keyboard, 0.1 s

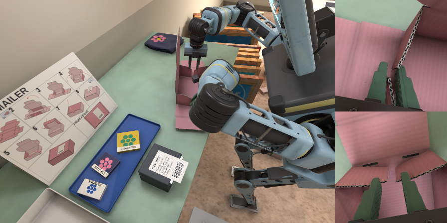R 132 563 818, -1 100 -1, 99 1 -10, 29. L 109 602 584, -50 86 7, 12 -1 99, 13. Base. Camera 641, -1 75 66, 100 2 0

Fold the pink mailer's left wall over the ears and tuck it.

R> z2 L> x5
